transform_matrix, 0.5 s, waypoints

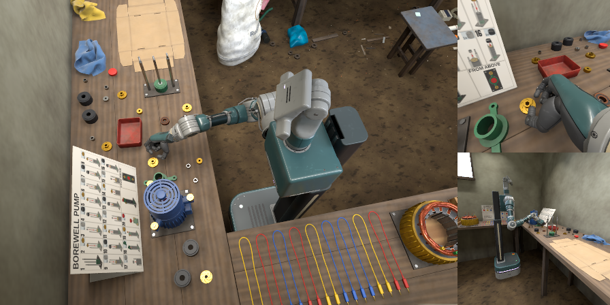R 507 -240 839, 40 46 -80, 74 -67 -1, 11, tips 18 28 107, 18 65 107, 6 43 75, -10 40 66, -21 39 60. Base. Camera 355 358 2036, -12 -42 -90, -98 22 3
matrix: 0.537 0.743 0.399 0.507 0.587 -0.669 0.455 -0.240 0.605 -0.010 -0.796 0.839; gripper: 0.011; thumb: 0.018 0.028 0.107; index: 0.018 0.065 0.107; middle: 0.006 0.043 0.075; ring: -0.010 0.040 0.066; little: -0.021 0.039 0.060
base: 0.000 0.000 0.000

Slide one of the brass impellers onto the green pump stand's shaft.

matrix: 0.634 0.612 0.473 0.522 0.484 -0.791 0.375 -0.227 0.604 -0.009 -0.797 0.805; gripper: 0.012; index: 0.017 0.065 0.107; ring: -0.009 0.040 0.066; little: -0.020 0.039 0.060
